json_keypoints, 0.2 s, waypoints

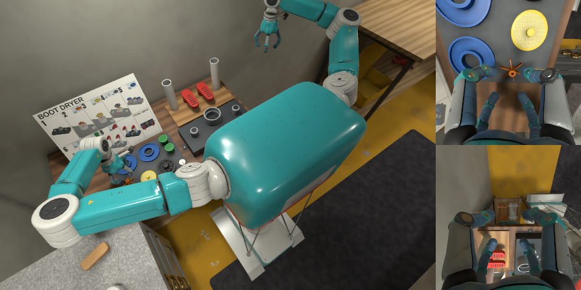R 495 -362 247, 0 0 -100, -69 72 0, 60, tips 0 -37 123, 36 0 123, 0 37 123, -37 0 123. L 376 478 80, 0 -2 -100, -70 -72 1, 51, tips 0 33 123, 32 0 123, 0 -32 123, -32 0 123. Base. Camera -196 328 914, 47 -25 -85, -55 -83 -6
{"right": {"points": [495.3, -363.1, 367.1, 522.9, -391.3, 246.9, 467.4, -333.7, 247.3], "thumb": [0.0, -36.8, 123.1], "index": [36.5, 0.0, 123.0], "middle": [0.0, 36.6, 123.0], "ring": [-36.7, 0.0, 123.0]}, "left": {"points": [375.7, 480.8, 200.4, 351.0, 452.8, 80.9, 400.6, 504.0, 79.9], "thumb": [0.0, 32.7, 123.3], "index": [32.1, 0.0, 123.0], "middle": [0.0, -32.1, 123.0], "ring": [-32.1, 0.0, 123.0]}, "base": [0.0, 0.0, 0.000]}

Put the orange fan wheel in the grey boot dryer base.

{"right": {"points": [495.2, -363.0, 367.2, 522.2, -391.5, 247.0, 467.7, -333.6, 247.3], "thumb": [0.0, -36.6, 123.5], "index": [36.6, 0.0, 123.6], "middle": [0.0, 36.7, 123.6], "ring": [-36.9, 0.0, 123.6]}, "left": {"points": [374.0, 483.3, 198.0, 349.2, 455.6, 78.4, 399.4, 506.8, 77.6], "index": [32.9, 0.0, 123.6], "middle": [0.0, -32.9, 123.6], "ring": [-32.9, 0.0, 123.6]}, "base": [0.2, 0.0, 0.001]}
